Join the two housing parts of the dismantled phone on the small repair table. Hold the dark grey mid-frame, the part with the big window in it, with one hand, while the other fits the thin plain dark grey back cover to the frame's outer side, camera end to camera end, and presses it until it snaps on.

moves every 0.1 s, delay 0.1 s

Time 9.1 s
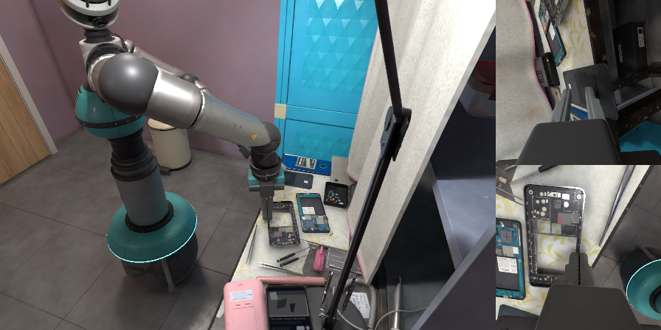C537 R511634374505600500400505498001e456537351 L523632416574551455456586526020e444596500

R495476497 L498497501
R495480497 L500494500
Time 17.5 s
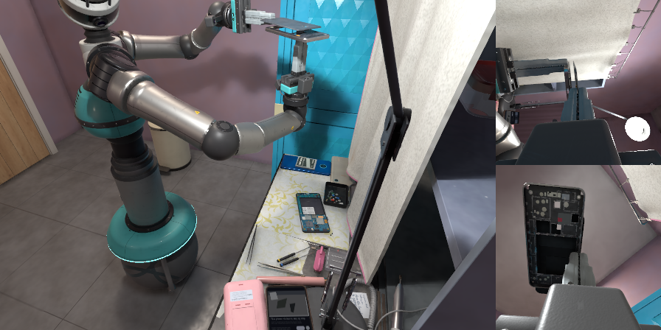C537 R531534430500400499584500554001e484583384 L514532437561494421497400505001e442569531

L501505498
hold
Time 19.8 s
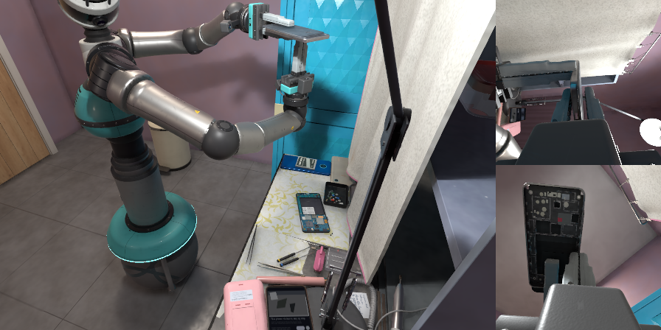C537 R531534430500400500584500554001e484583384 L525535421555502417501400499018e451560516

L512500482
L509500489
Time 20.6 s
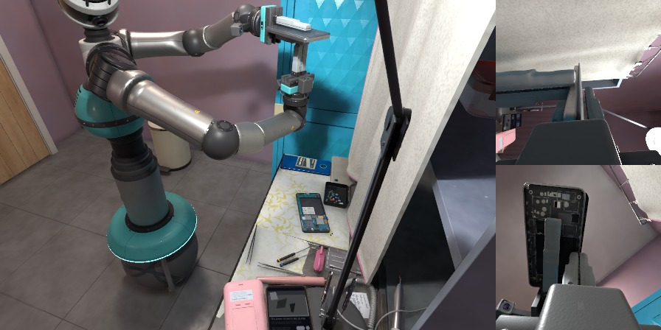C537 R531534430500400500584500554001e484582383 L531535412555501417500400499018e453559508

L485500524e493501528
L485500522e491500528
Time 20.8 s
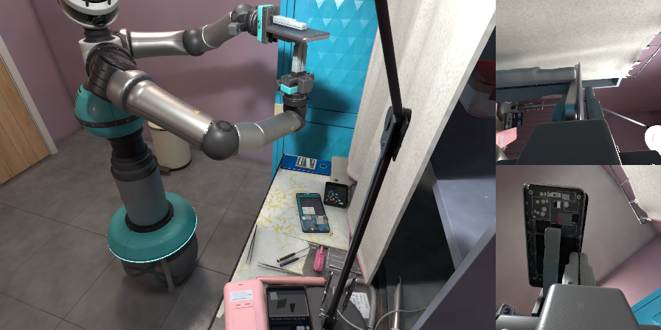C537 R531534430500400500584500554001e484583383 L528535417556501417500400499018e451560514

L490500513
L497499505
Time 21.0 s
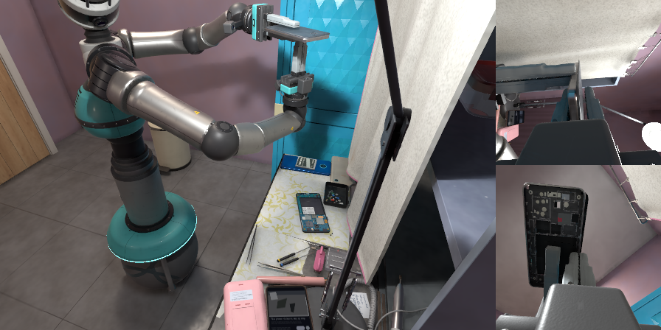C537 R531534430500400500584500554001e484583383 L525535421556501417500400499018e449560519

hold
L500500500
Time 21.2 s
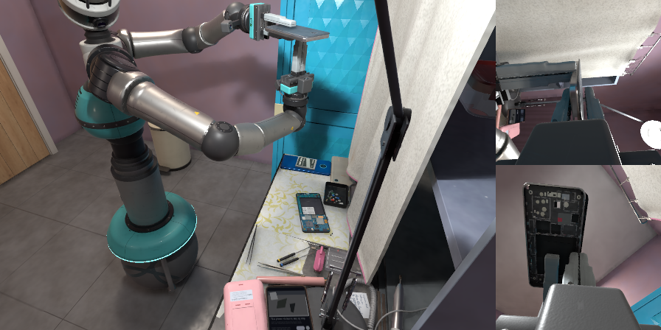C537 R531534430500400500584500554001e484583383 L524535422556501417500400499018e449560519

hold
L500501500500500500490
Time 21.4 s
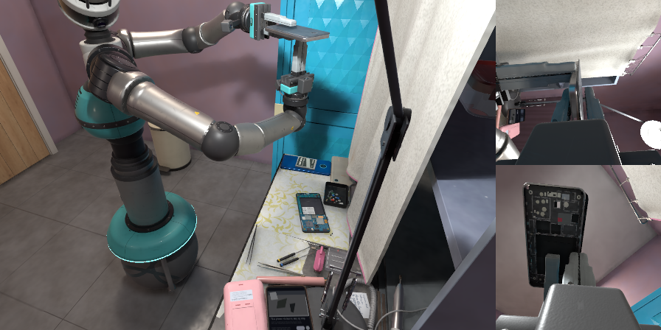C537 R531534430500400500584500554001e484583383 L524535422555501417501400499018e449560519

hold
L500500500
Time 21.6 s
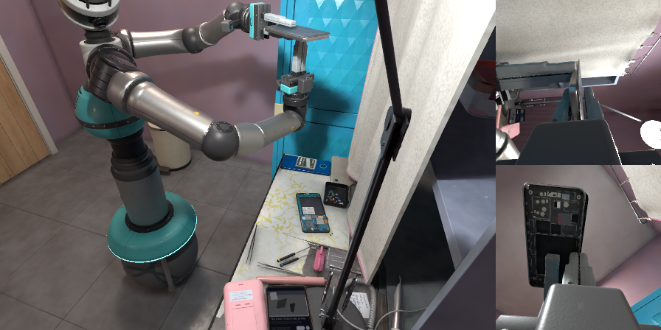C537 R531534430500400500584500554001e484583383 L524535422555501417500400499009e449560519

hold
hold
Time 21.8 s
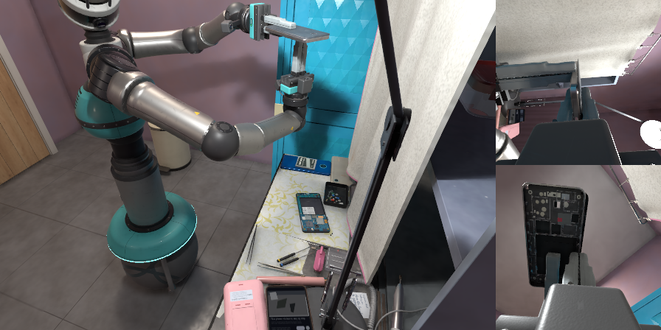C537 R531534430501400500584500554001e484583383 L524535422555501417500400499008e449560519

hold
L500500500501500500510
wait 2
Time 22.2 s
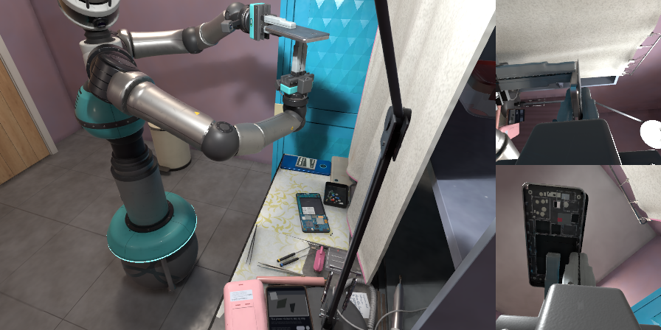C537 R531534430501400500584500554001e484583383 L524535422555501417500400498014e449560519

hold
L500501500
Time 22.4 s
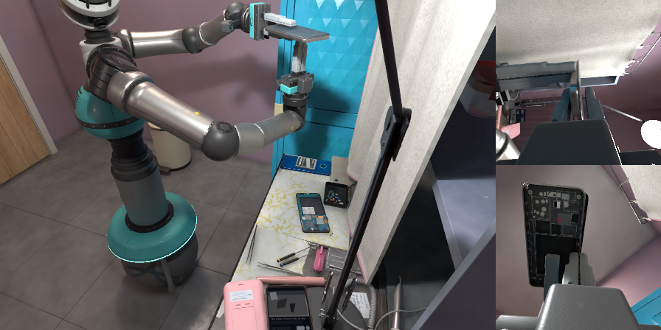C537 R531534430500400500584500554001e484583383 L524535422555502417500400498018e449560519

L500503500501500501500
L500505501
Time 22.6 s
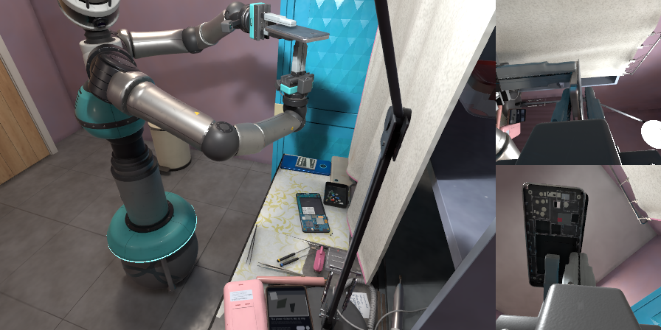C537 R531534430500400500584500554001e484583383 L524535422555502417501400498018e449560519

L498503503501500501500
L497501504
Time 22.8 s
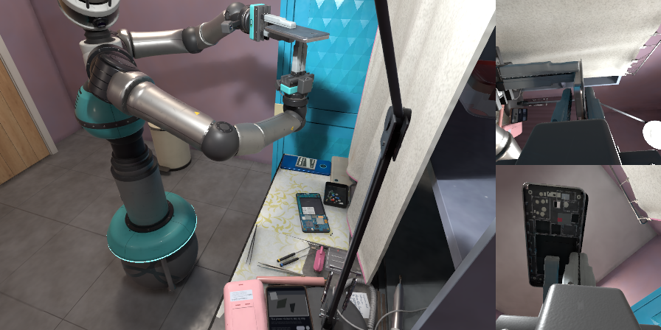C537 R531534430500400500584500554001e484583383 L524536422555503417501400497018e449560519

L496500505
L496500506
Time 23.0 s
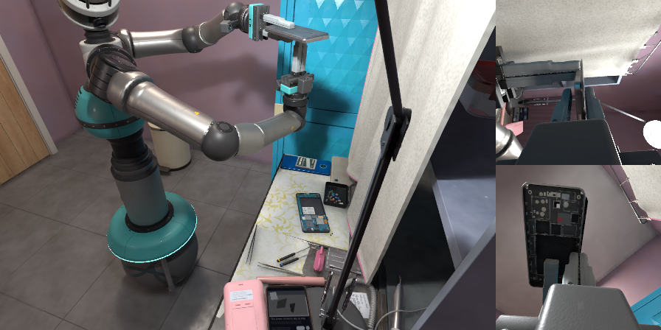C537 R531534430500400500584500554001e484583383 L523536423555504417502400497018e449560521

L495497508499500499500
L493495510
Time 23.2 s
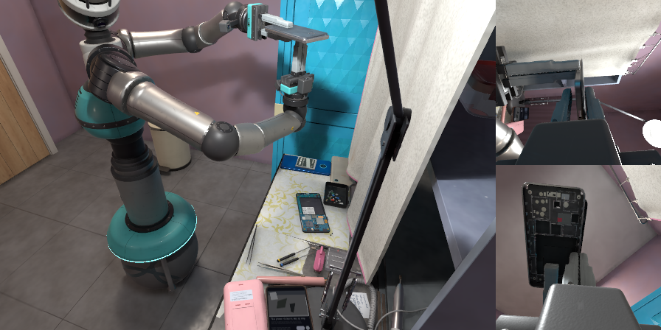C537 R531534430500400500584500554001e484583383 L522536425555503417501400497018e448560522

L489496517499500499500
L484498523
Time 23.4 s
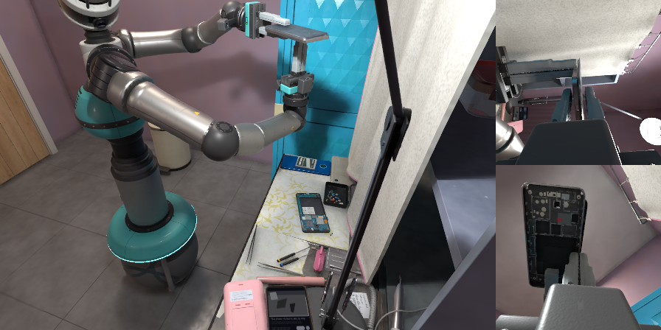C537 R531534430500400500584500554001e484583383 L520535428556502417500400498018e446561526

L482499526
L483499524
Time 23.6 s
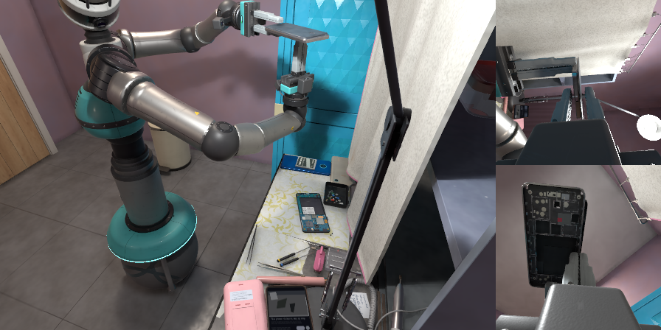C537 R531534430500400500584500554001e484583383 L516534434556502417500400498018e443562531

L490500515
hold
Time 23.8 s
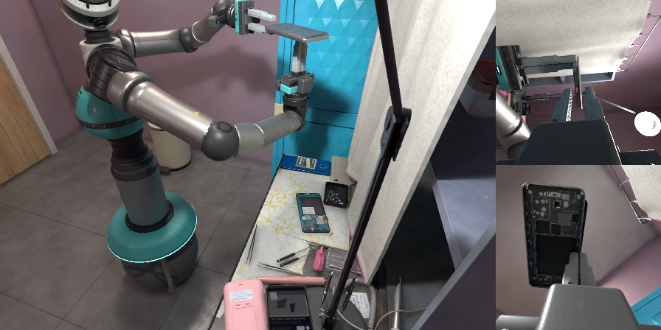C537 R531534430500400500584500554001e484583383 L514534438556502417500400498018e441563535

hold
hold
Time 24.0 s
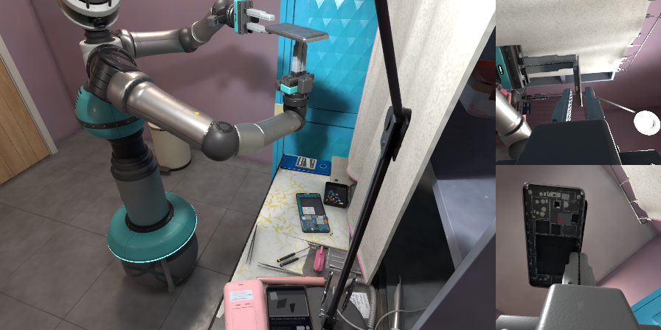C537 R531534430500400500584500554001e484583383 L514534438555502417500400498018e441563535

L506500491500501500500
L512500481
